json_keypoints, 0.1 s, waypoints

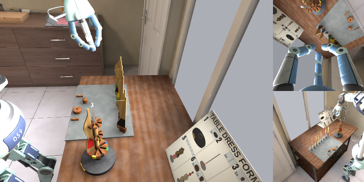R 441 47 483, 27 1 -96, -29 95 -7, 21, tips 0 -18 147, 16 9 146, -16 9 147. Base. Camera 554 -508 717, 8 79 -61, 100 -4 7
{"arm": {"points": [408.9, 46.1, 598.3, 446.8, 27.4, 484.1, 435.0, 66.2, 481.1], "thumb": [0.0, -18.3, 146.6], "index": [15.5, 9.2, 146.3], "middle": [-16.2, 9.1, 146.7]}, "base": [0.0, 0.0, 0.000]}

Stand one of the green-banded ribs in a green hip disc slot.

{"arm": {"points": [417.6, 119.1, 577.7, 455.0, 96.0, 464.3, 449.2, 136.0, 461.4], "thumb": [0.0, -18.9, 146.2], "index": [15.7, 9.6, 146.5], "middle": [-15.5, 9.1, 146.6]}, "base": [0.7, 0.5, 0.000]}
